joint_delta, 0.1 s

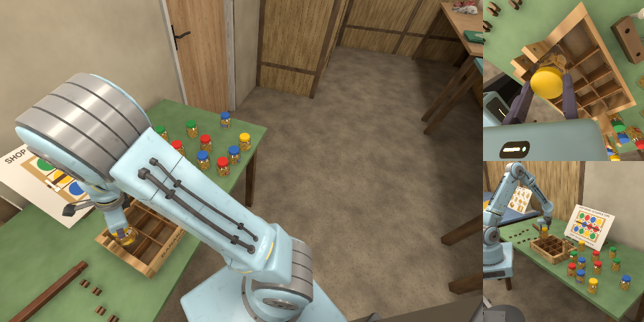R joints -44 34 -18 114 31 39 75, 456 278 159, 0 22 -98, 100 0 0, 46. Torso joints 526. Base. Camera 5 140 752, 55 -38 -75, -57 -82 0

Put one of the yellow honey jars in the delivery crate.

R502507504504510485496490 B500500500
